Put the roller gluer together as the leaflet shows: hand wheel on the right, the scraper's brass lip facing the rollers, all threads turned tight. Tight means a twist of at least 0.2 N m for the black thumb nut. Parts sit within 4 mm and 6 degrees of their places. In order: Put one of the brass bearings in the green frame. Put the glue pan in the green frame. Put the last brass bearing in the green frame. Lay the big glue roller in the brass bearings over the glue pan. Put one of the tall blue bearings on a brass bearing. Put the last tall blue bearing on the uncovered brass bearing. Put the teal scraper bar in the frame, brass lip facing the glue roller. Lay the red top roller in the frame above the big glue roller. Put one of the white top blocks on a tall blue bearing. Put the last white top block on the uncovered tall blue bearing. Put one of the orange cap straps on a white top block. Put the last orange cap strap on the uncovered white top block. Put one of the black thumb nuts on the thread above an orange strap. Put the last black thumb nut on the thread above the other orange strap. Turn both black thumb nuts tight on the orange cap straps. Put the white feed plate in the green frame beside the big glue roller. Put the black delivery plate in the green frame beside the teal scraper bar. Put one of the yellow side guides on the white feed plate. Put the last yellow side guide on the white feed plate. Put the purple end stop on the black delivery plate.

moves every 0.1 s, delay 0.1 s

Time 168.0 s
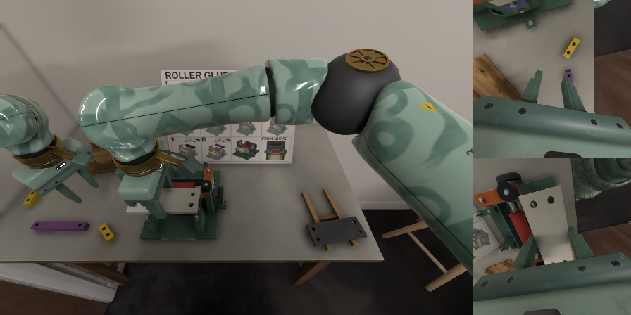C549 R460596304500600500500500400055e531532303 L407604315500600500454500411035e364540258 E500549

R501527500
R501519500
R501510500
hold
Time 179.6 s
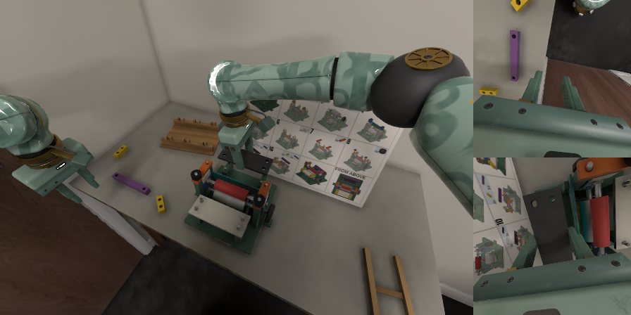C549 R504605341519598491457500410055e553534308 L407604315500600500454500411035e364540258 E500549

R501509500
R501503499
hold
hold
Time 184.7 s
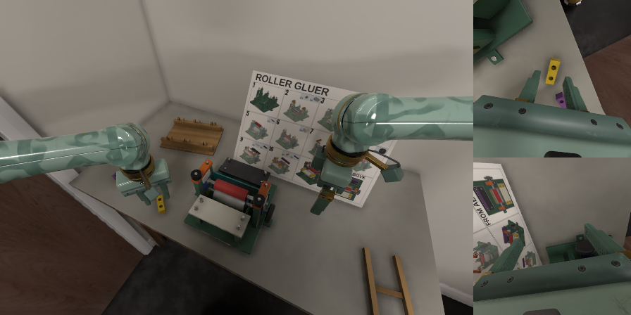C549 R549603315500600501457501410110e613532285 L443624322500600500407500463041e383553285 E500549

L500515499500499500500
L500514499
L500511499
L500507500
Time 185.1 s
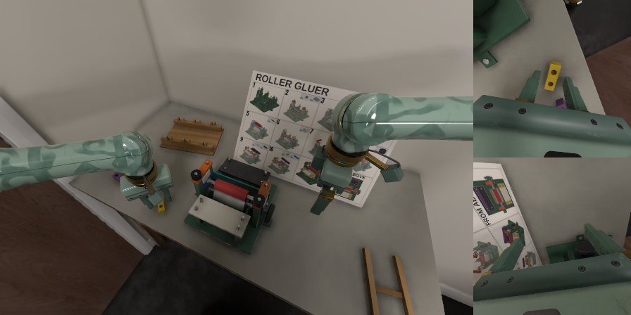C549 R549603315500600501457501410110e613532285 L443630322500600500408500462041e384556285 E500549

L500504500
hold
hold
L500500500500500500460
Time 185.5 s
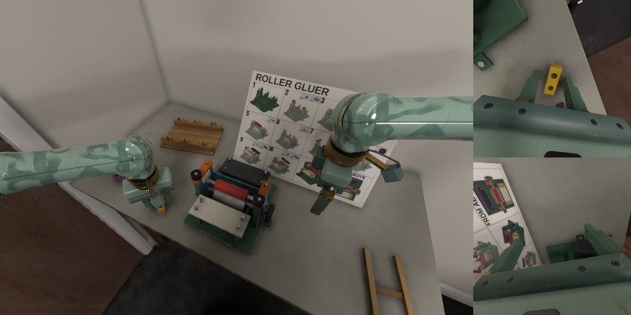C549 R548603315500600501457501410110e613532285 L443632322500600500408500462041e384557285 E500549

hold
hold
L500499499
hold
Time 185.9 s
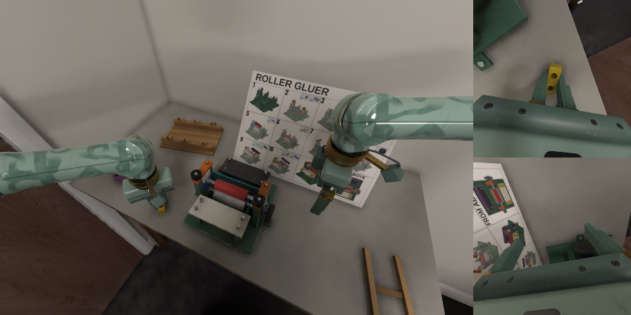C549 R549603315500600501457501410110e613532285 L443632322500600500407500462017e384558285 E500549

hold
L501485499500502500500
L503468499500506500500
L510454497500514500500
L518446494499522500500
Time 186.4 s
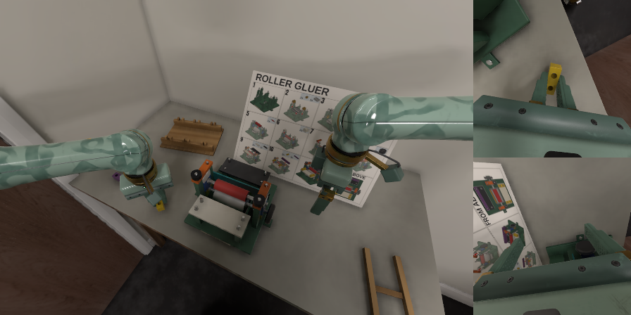C549 R549603315500600501457501410110e613532285 L443625322500600501406501466017e383554285 E500549

L526444492499527501500
L531447490499529501500
L538452488499529500500
L543458487499528500500
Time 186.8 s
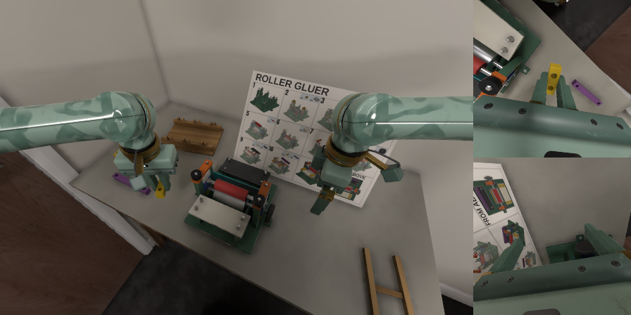C549 R548603315500600501457501410110e613532285 L454602319500600500400500504017e387542291 E500549

L542471487500523500500
L537486488500517500500
L524504492499511499500
L511519496500506499500
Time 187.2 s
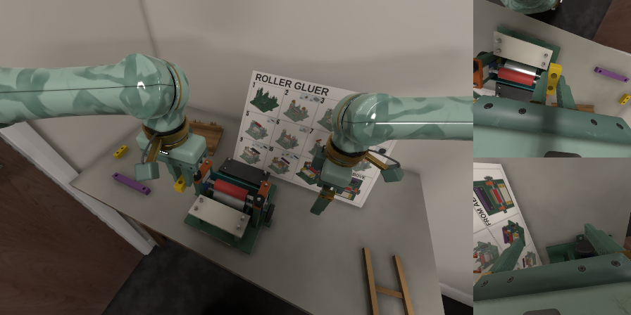C549 R548603315500600501457501410110e612532285 L471589313499600500408499538017e401534300 E500549

L503530498
L500534499500501500500
L500530500
L500521500
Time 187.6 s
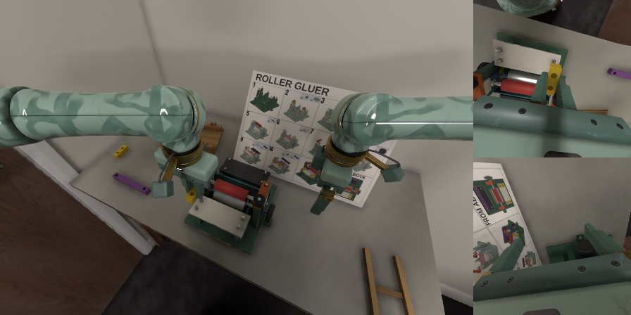C549 R549603315500600501457501410110e613532285 L474601312500600500410500543017e403543301 E500549

L500511499
hold
hold
hold
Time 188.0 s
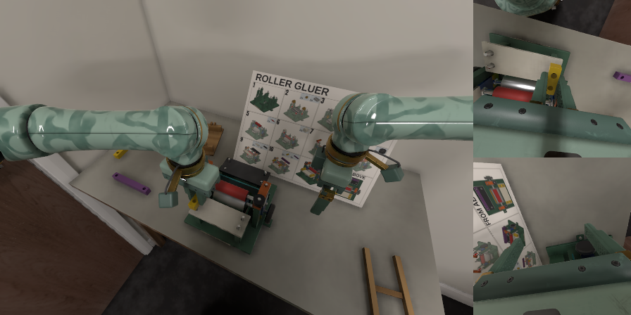C549 R548603315500600501457501410110e613532285 L474607312500600500410500543017e404547301 E500549

L500501500
L500503499
L500506499
L500507499
L500508500
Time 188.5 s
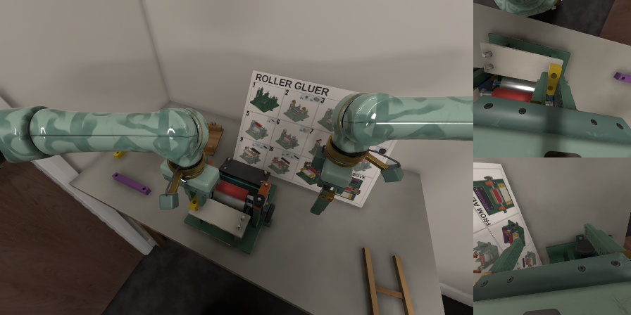C549 R549603315500600501457501410110e613532285 L474609312500600500410500543017e404548301 E500549

L500508500
L500506499
L500503499e499507499
L500501499e499505499
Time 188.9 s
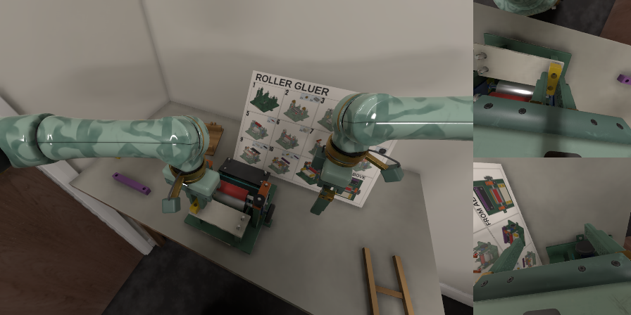C549 R548603315500600501457501410110e613532285 L474612312500600500410500543017e404550300 E500549

hold
L500500500
hold
L500500500500499500511
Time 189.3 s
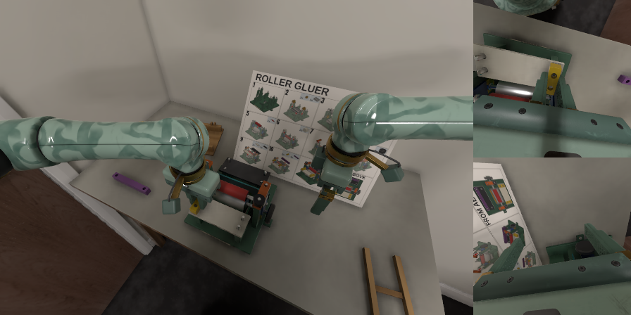C549 R549603315500600501457501410110e613532285 L474612312500600500410500543017e404551300 E500549

hold
L500500499500500500500
hold
L500497499
L500486500
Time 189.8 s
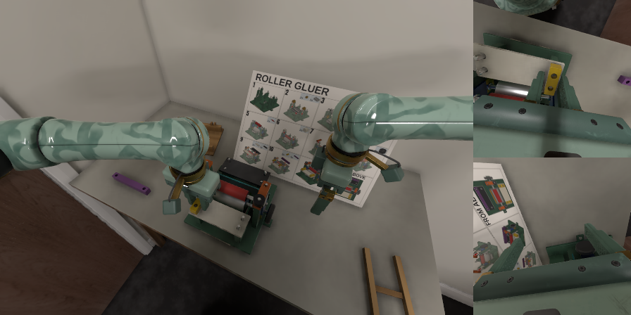C549 R548603315500600501457501410110e613532285 L474612312500600500410500543028e404551300 E500549

L499476500
L493477500500498500500
L485483501500494501500
L468492507501487502500
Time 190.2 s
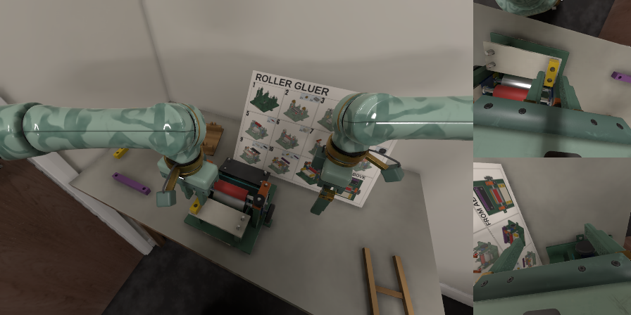C549 R548603315500600501457501410110e612532285 L473605312500600500409500542028e402546300 E500549

L452500514502480503500
L444506520502475504500
L443509526503473504513
L445510532504471504500
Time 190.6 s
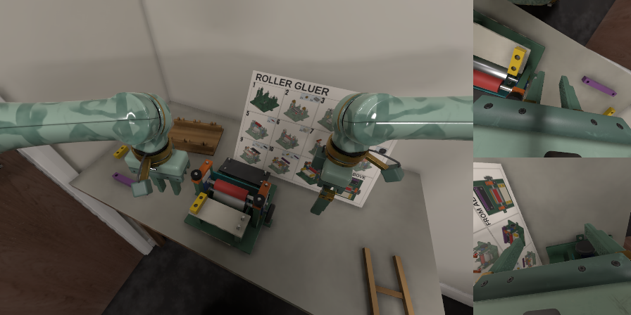C549 R549603315500600501457501410110e613532285 L455604318496600502401496515028e390542293 E500549

L446511535505469504525e483505484
L448511538505468504500e490505490
L450511540506468504514e497505496
L453511542507468504500
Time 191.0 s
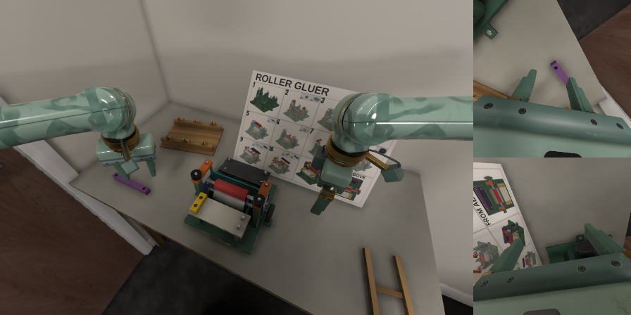C549 R549603315500600501457501410110e613532285 L431609333489599504406491468055e382544285 E500549

L454511544507468504500
L456512547508470503500
L458513548508471503500
L462514547508474503500
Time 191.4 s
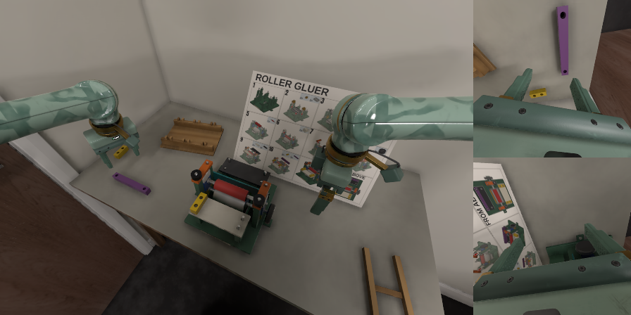C549 R549603315500600501457501410110e613532285 L410614353482598506432492427069e385547288 E500549

L467514545508478503500
L476514535506484502500
L486514523505489501500
L494508512
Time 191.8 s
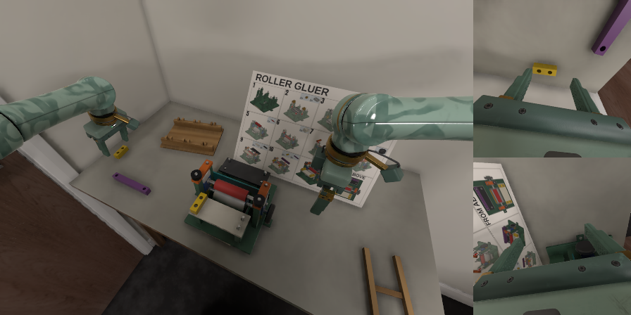C549 R549603315500600501457501410110e613532285 L395620371477597508461498408069e398552297 E500549

L499502504
L502500501501500501500
L501500500
hold
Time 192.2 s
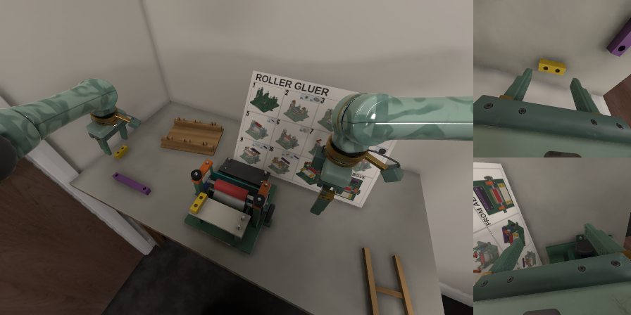C549 R548603315500600501457501410110e613532285 L393623374476597509465500406069e402554299 E500549

L500501500
L500507500
L501513500
L501516500
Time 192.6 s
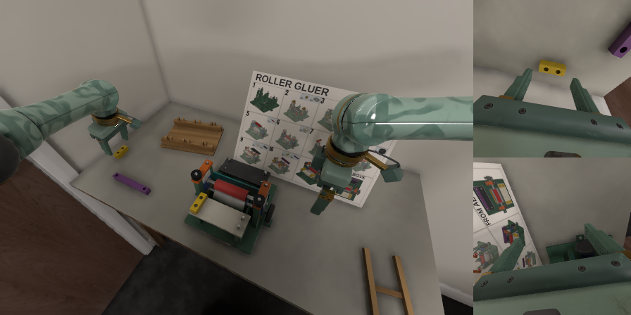C549 R549603315500600501457501410110e613532285 L394624375475596509465500406069e403554299 E500549

L501516500
L500512500
L500507500
L500503500
